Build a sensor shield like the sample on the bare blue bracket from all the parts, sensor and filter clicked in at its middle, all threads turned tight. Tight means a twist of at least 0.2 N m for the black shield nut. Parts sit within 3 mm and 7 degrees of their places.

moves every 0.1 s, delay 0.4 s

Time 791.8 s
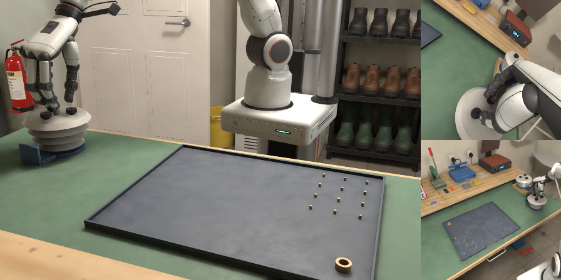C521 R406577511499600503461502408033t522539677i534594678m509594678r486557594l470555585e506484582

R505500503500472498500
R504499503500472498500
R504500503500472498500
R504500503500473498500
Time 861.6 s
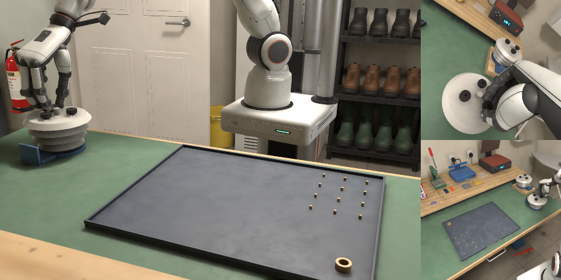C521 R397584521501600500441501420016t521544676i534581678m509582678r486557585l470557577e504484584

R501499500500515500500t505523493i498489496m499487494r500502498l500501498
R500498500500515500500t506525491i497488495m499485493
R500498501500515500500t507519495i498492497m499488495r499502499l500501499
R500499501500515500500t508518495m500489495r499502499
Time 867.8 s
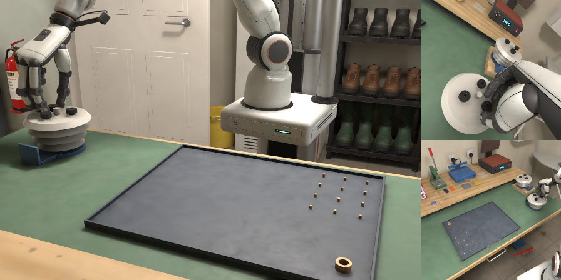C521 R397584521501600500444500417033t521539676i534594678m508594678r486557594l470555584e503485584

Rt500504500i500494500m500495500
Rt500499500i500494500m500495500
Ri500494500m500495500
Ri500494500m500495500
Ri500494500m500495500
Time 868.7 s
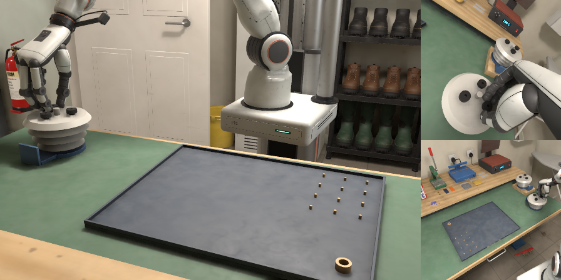C521 R397584521501600500444500417021t521541676i534582679m509584678r486557594l470555584e503485584

Rt503530490i497484494m499488493l501500496
Rt503524493i497487495m500490495r500500496l501501496
Rt502521494r500500496l501501496
Rt502524493i496486495m499490495r500500496
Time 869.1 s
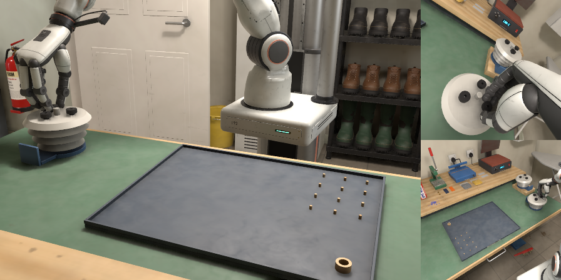C521 R397584521501600500444500417017t521542676i534580678m509581678r486557593l470555584e503485584

Rt502527491i496485494m499488494r500501496l501501497
Rt503528491i496484494r500501496l500501497
Rr500501496l500501497
Rr500501496l500501497
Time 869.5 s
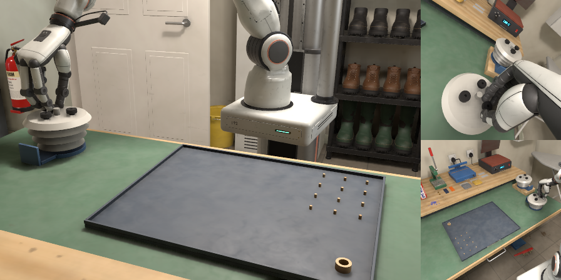C521 R397584521501600500443500418015t521543676i534579678m509581678r486557588l470556579e503485584

hold
Rr499502498l500501498
hold
hold
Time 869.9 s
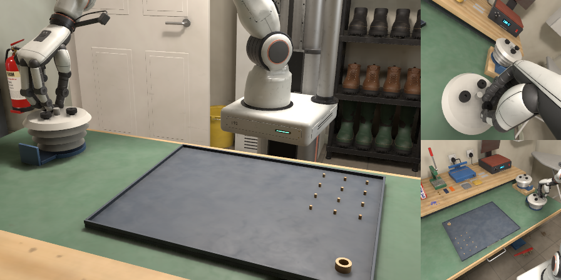C521 R397584521501600500443500417015t521543676i534579678m509581678r486558583l470558575e503485584

R501499501500502500500t502528491r500502498l500501499
R501499501500508500500
R501499501500513500500
R501499501500515501500
R501499501501515501500
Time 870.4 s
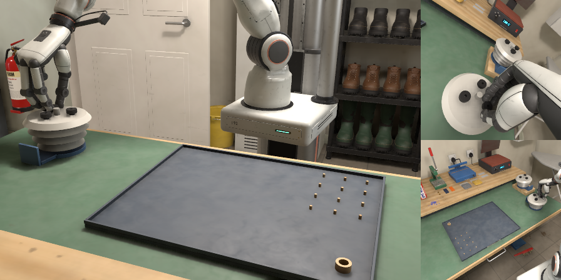C521 R397584521501600500443500418015t521543676i534579678m509581678r486559580l469559573e503485584

R501499501501515500500
R501499500500515500500t507527491i497486494m499486493
R501499501500516501500
R501499501500516501500
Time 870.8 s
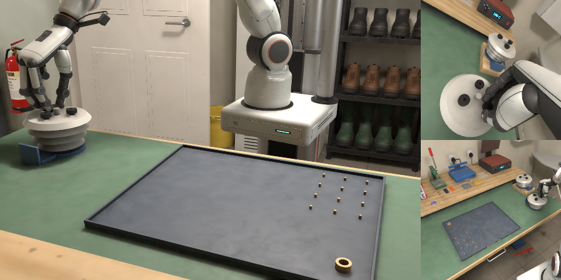C521 R397584521501600499428500430014t518544676i534578678m509582678r486561579l469560572e507483584

R501498500500515500500t511527491i497488495
R501498501500515500500
R501498501500516500500
R500498501500516500500t514526491m499484492
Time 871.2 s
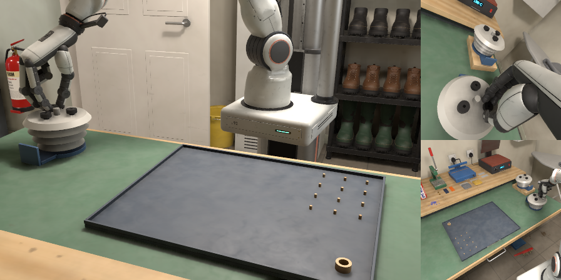C521 R397584520501600499414500449012t515545675i534577677m509582678r486561579l469560572e510482583

R500498501500516500500
R501499501500514500500
R501499500500511500500t516526492m498483492
R501499500500507500500
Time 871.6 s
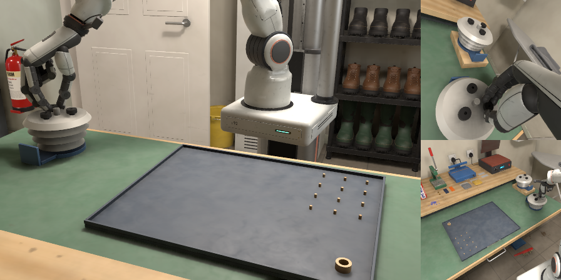C521 R397584520501600498405500470012t514546675i534576677m509583678r486561579l469560572e512481581

R501499501500506500500
R501499501500506500500t517527492
R501499501500506500500
R501499501500506500500t518527491
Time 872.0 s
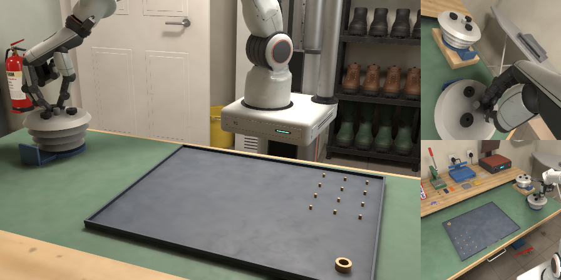C521 R397584520500600497401500486012t514546675i534575677m510583678r486561579l469560572e512481580

R501499501500506499500
R501499500500506499500
R501499500500507500500
R501499500500507500500
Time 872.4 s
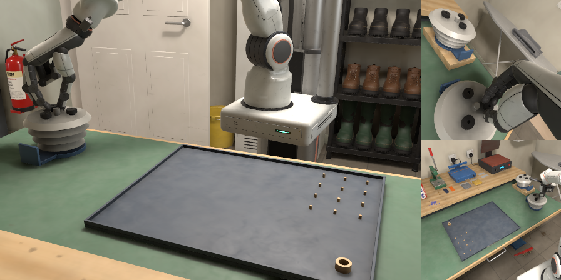C521 R397584521499600497400499494012t515546675i534576677m509583678r486561579l469560572e512481579

R501499500500506500500t518527490i496488495m498482491
R501499500500505500500
R501499501500500500500
Rt512528490i497487495m500480491
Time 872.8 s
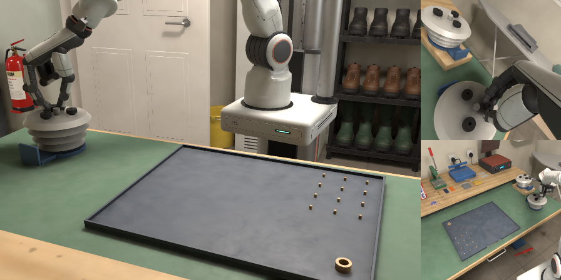C521 R397584521500600497400500502012t516546675i534576677m509583678r486561579l469560572e512482578

Rt503523492
hold
Rt500523492m499480491
hold
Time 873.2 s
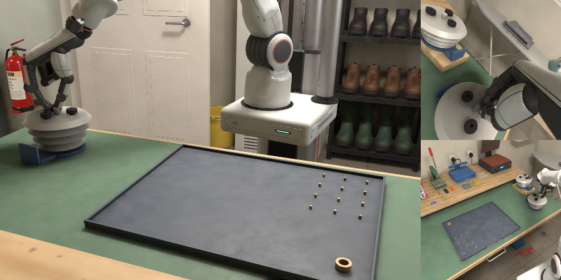C521 R397584520500600497400500504008t529549675i533575677m507582677r486561579l469560572e512482578

R502499501500504500500t499524492i497489496
R502499501500509500500
R501499501500512500500t498524492i497490496
R501499501500513500500
R501500501500513500500
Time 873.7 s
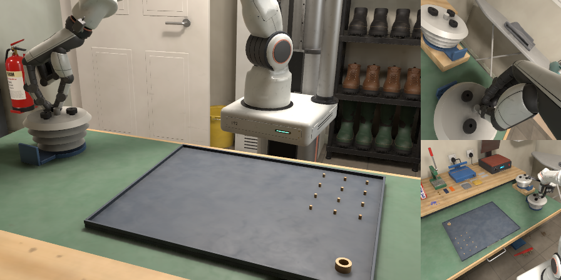C521 R397584520499600497400500506008t529548675i534574677m508582678r486561579l469560572e512482578

R501500501500513500500t500526491i498492497
R501500501500510500500
R501500502500506499500
R501499501500500500500i498495498m500478489
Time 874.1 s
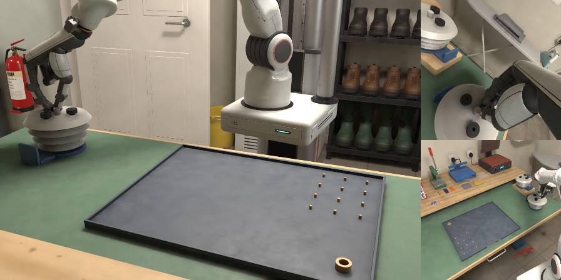C521 R397584520499600497403499523009t524547676i533572677m508583679r486561579l469560572e511483575

hold
hold
Rm498480490
hold
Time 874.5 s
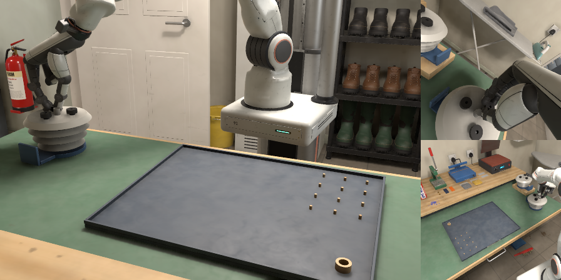C521 R397584520498600497405499530009t522547676i533571677m508583679r486561579l469560572e510484574

Rt501522493i499495498m498483492
Rt500509497i500498499m499492497
Rt500499500i500501500m501500500
Rt500499500m500501500
Rt500498500i499502500m500502500
Rt501498500i500503500m500502500
R501499501t501495500i500506500m500505500r500500501l500500501
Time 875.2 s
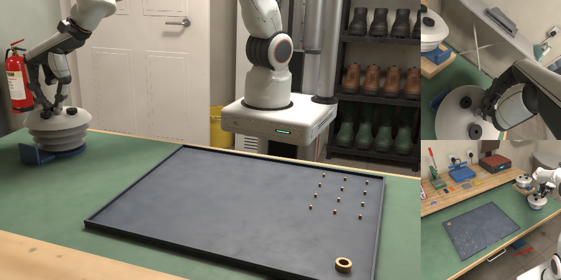C521 R397584520498600497404499529011t522546676i533572677m510584679r486561579l469560572e510484574

Rt501488500i501517500m500511499r500499502l500499502
Rt501487501i500517501m499511499r500497509l501497507
Rt501488501i500516501m499505499r500498506l501497509
Rt501493501i500506501m499499500r500496506l501498505
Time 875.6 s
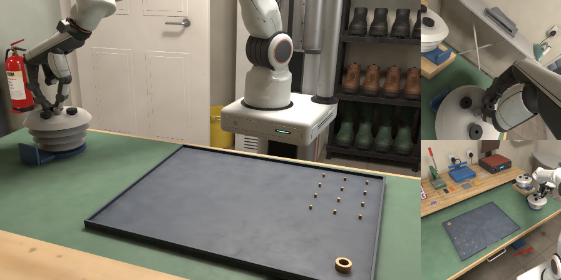C521 R397584520498600497404499530015t522545676i533576677m510587679r486561579l468560572e510484574

R501498500i500501500r500498505l500500502
R501498500500499500500m500498500l501500502
R500498501500494500500t500504500i500499500r500500503
R500499502500488500500t500505500r500501502l501500502
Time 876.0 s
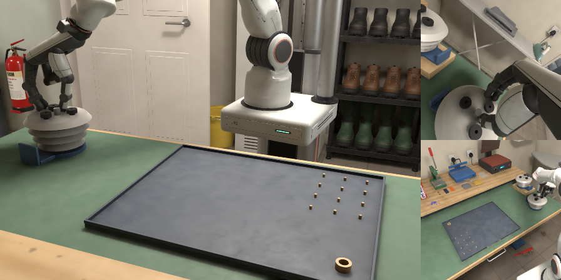C521 R397584520498600497405499530043t522531676i533595678m509596678r486558587l469557580e510484574

R501499502500482500500t499506500r500501502l500500502
R501499501500476500500t499505500r500501502
R501499501500475500500t500505500l500499502
R501498502500475500500
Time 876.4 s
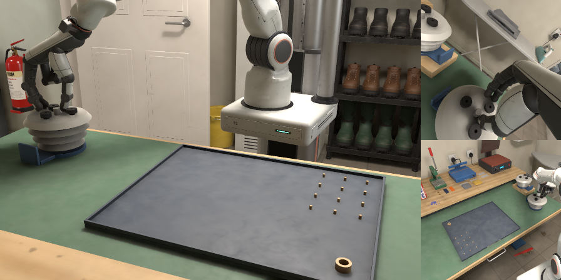C521 R397584520499600497402499521040t522533677i533594678m509594678r486556592l470556582e511483575

R501498502500477501500t500502500l501499501
R500498502499479501500
R501499501499480500500
R501499501500480500500
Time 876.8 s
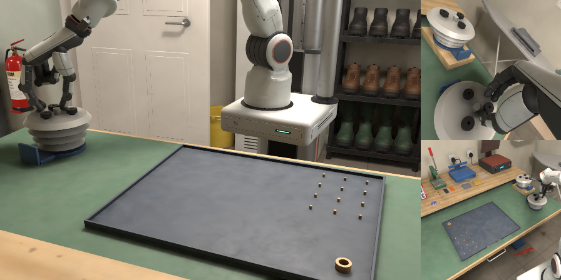C521 R397584520500600499401500485034t522539677i533594678m509594678r486557594l469556584e512481580

R501499501500481500500
R501499502499481499500
R501499501499479499500
R500499501499478500500
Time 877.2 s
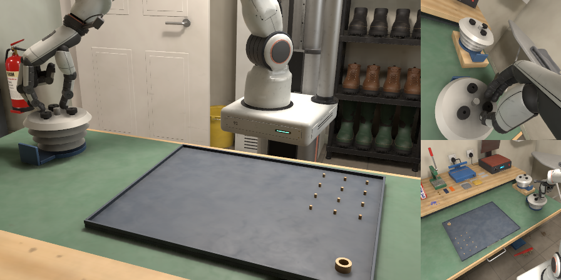C521 R397584521500600500411500455033t521539677i533594678m509594678r486557594l470555585e511481583

R501499501499479500500
R501498500499483500500
R501499500499490499500
hold
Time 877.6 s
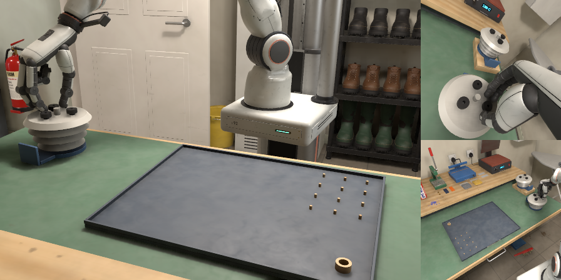C521 R397584521500600500429500430033t521539677i533594678m509594678r486557594l470555585e507483584

hold
R501499501500500500500
hold
Rt500502500i500498500m500498500
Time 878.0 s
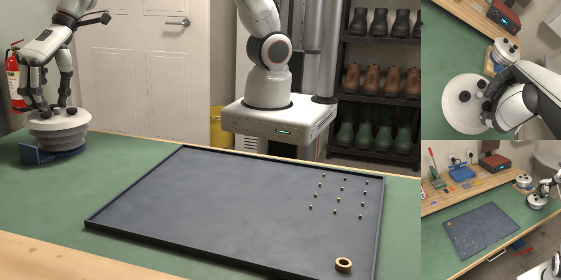C521 R397583521501600500442500419033t521539677i533594678m509594678r486557594l470555585e504484584

Rt500505500i500496500m500495500
Ri500496500
Rt500504500i500495500m500495500
Rt500499500i500495500m500495500
Ri500495500m500495500
Ri500495500m500495500
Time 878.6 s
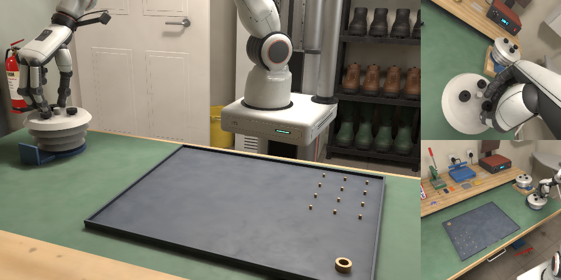C521 R397583521501600500442500419027t522542677i533591678m509591678r486557594l470555585e504484584

Ri500495500m500495500
Ri500495500m500495500
Ri500499500m500495500
Rt500506499i500497499m500498499
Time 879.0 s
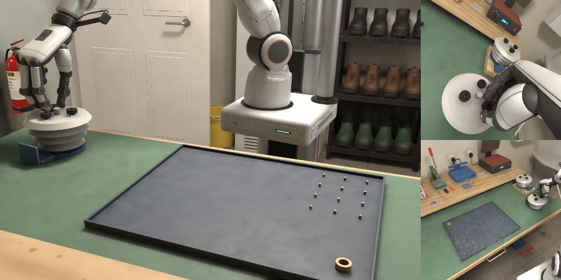C521 R397583521501600500442500419022t521542677i533585678m509585678r486557594l470555585e504484584

Rt501518495i498492497m499493496r500501497l500501497
Rt502528491i497487495m499489493r500500496l501500496
Rt502523493i498489496m499490495r500500496l501501496
Rt502519494i498490496r500500496l501501496
Rt503522493i498489496m499490495r500500496l501501496
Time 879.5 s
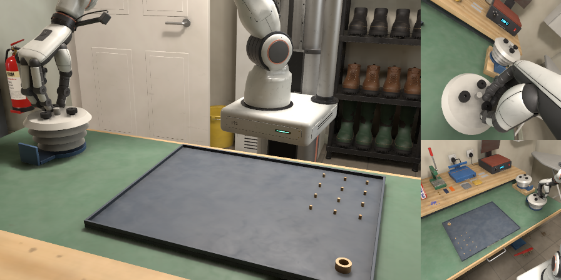C521 R397583521501600500442500419017t521542677i534582678m509581678r486557594l470555585e504484584

Rt503523493r499500496
Rm500489495r499501496l500501497
Rt503526491i497487495m500488494r500501496l500501497
R500499500500501500500t504528491r500501496l500501497
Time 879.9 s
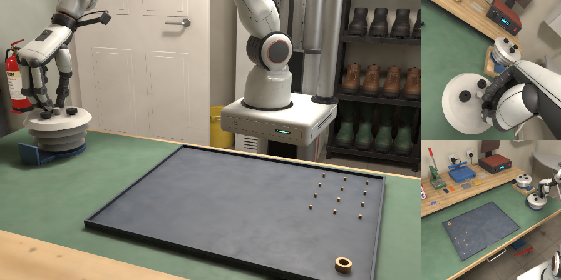C521 R397584521501600500442500419014t521545676i534581678m509580677r486557588l470557579e504484584

R501499500500506500500r500501497l500501497
R501499501500512500500r499501497
R500499501500515500500
R500499501500516501500m499487494r499502499l500501499
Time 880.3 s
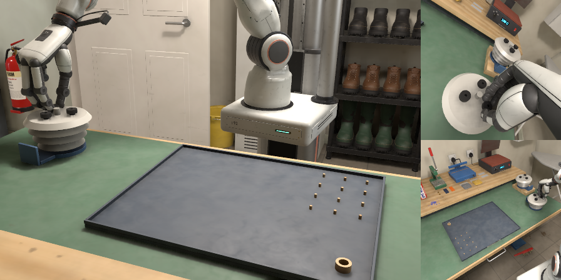C521 R397584521501600500442500419014t521545676i534580678m509580677r486558583l470558575e504484584

R500499501500516501500
R501499501500516500500
R500499501500516500500t510527491m499485493r500502499
R501499501500516500500
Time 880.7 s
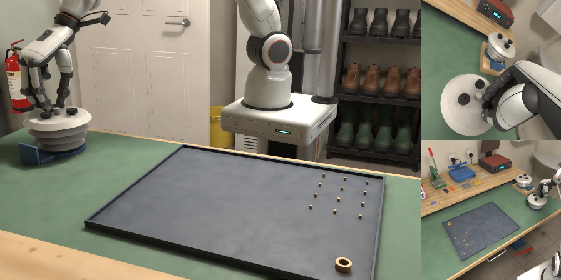C521 R397584521501600499428501430014t518545676i534580678m509581677r486559580l469559573e507483584

R501499501501516500500t513528491
R501499501501516500500
R502499500500516500500
R502499500500516500500t515528491i497487495
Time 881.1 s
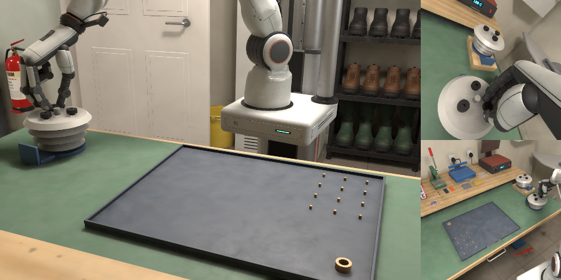C521 R397584521501600498414500449014t515545676i533580677m510582678r486561580l469560572e511481583

R501499500500516499500
R501499500500516499500
R501499500500517500500
R502499501500517500500
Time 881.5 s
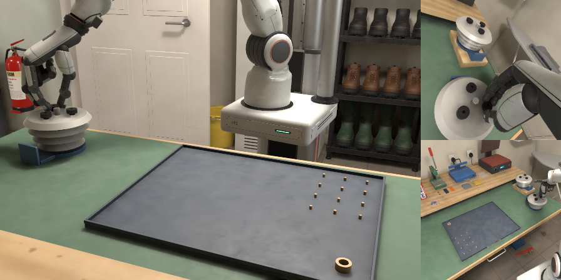C521 R397584522501600498405500470013t514546676i534580677m509581678r486561579l469560572e512481582

R502499501501516500500
R501499501501516500500
R501500501500516500500t514528491i497489496m498482492
R501500501500516500500
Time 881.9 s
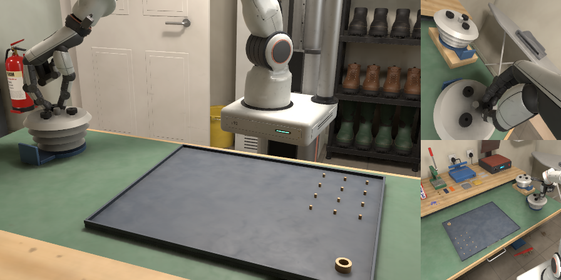C521 R397584521501600497400501493013t519546676i534578677m509582678r486561579l469560572e513481580

R501500501500513500500
R501499501500495500500
Rt505528490i498490496m499479490
hold
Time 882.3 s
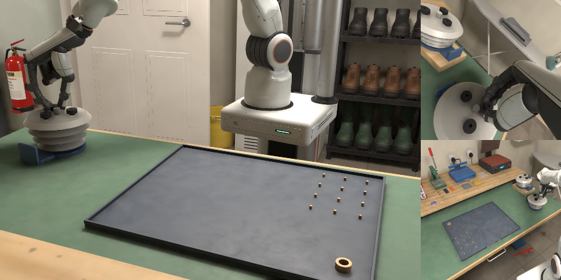C521 R397584521500600496401500515013t516546676i533577677m509583678r486561579l469560572e512482576

R501499501t501526490
hold
R501499501500502500500t500526491
R501499501500506500500t499526491
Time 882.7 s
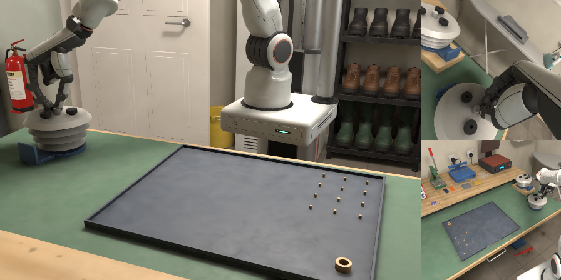C521 R397584521500600497401500513009t528548676i533576677m508582678r486561579l469560572e512482577

R501499501500509500500
R501499501500510500500
R501499501500510500500t499527490i498492497
R501499501500510500500
R501499501500508500500
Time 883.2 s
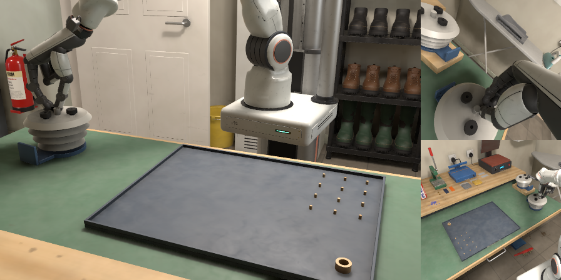C521 R397584521500600497402500518009t527548676i533575676m508583678r486561579l469560572e511483576

R501499502500505500500
Ri499494498m499477490
hold
hold
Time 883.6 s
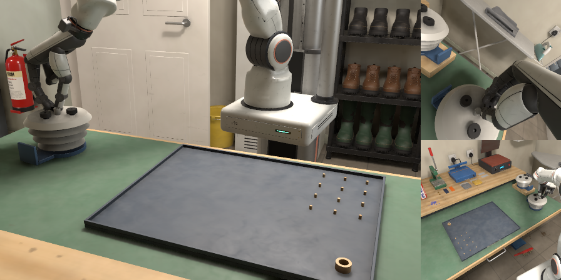C521 R397584521499600496405500531010t523547676i533574676m508584679r486561579l469560572e510484574

R501499501500500500500
hold
hold
Rt501528490i498496498m500477488
Rt501519494i499497499m501485493
